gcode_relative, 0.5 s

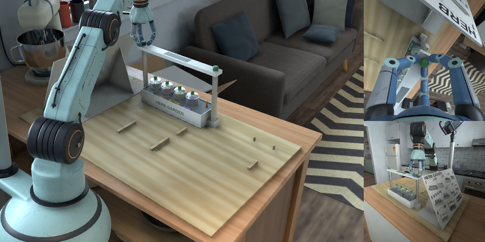R 595 229 258, 3 2 -100, 100 -6 3, 24, tips 0 -19 146, 17 10 146, -18 11 146. Base. Camera -557 -840 889, 67 51 -54, 60 -80 0

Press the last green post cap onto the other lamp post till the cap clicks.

G91 G1 X-19.0 Y-7.1 Z19.7 A0.0 B0.0 C0.0 S44.9
M100 (thumb) 0.0 -14.2 1.1
M100 (index) 11.6 6.6 -0.1
M100 (middle) -10.1 6.0 -0.1
